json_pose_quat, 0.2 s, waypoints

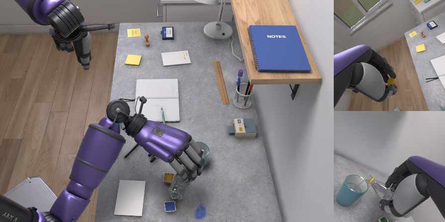R 686 -618 859, 12 -44 -89, 28 -85 45, 49, tips 28 43 217, 36 119 219, 7 118 219, -22 116 213, -48 116 191. L 660 -82 1077, 0 0 -100, -47 -88 0, 19, tips 25 -59 217, 41 -105 219, 10 -105 219, -18 -75 98, -39 -73 89. Camera 137 -1058 1995, 46 46 -76, 70 -71 -1
{"right": {"position": [0.686, -0.618, 0.859], "rotation": [0.232, 0.961, 0.150, 0.024], "gripper": 0.049, "thumb": [0.028, 0.043, 0.217], "index": [0.036, 0.119, 0.219], "middle": [0.007, 0.118, 0.219], "ring": [-0.022, 0.116, 0.213], "little": [-0.048, 0.116, 0.191]}, "left": {"position": [0.660, -0.082, 1.077], "rotation": [0.001, 0.971, -0.241, 0.001], "gripper": 0.019, "thumb": [0.025, -0.059, 0.217], "index": [0.041, -0.105, 0.219], "middle": [0.010, -0.105, 0.219], "ring": [-0.018, -0.075, 0.098], "little": [-0.039, -0.073, 0.089]}}

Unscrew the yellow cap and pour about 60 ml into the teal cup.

{"right": {"position": [0.686, -0.618, 0.860], "rotation": [0.232, 0.961, 0.150, 0.023], "gripper": 0.034, "thumb": [0.029, 0.076, 0.208], "index": [0.036, 0.101, 0.214], "middle": [0.008, 0.108, 0.216], "ring": [-0.021, 0.113, 0.212]}, "left": {"gripper": 0.004, "thumb": [0.027, -0.083, 0.209], "index": [0.038, -0.091, 0.214], "middle": [0.010, -0.092, 0.213], "little": [-0.038, -0.073, 0.089]}}
